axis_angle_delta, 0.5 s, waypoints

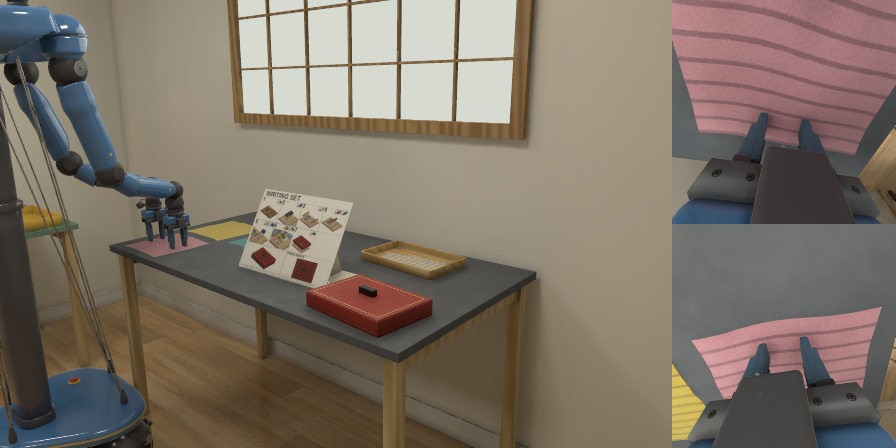R 473 -99 17, 0 -1 -100, -100 -1 0, 45. L 471 76 17, 0 0 -100, -100 -1 0, 45. Base. Camera -658 -2112 654, 69 68 -25, 70 -72 -2

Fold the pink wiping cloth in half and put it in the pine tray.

right position: 0.0 0.0 -0.7
left position: 0.0 0.0 -0.6
base: 0.0 0.0 0.0
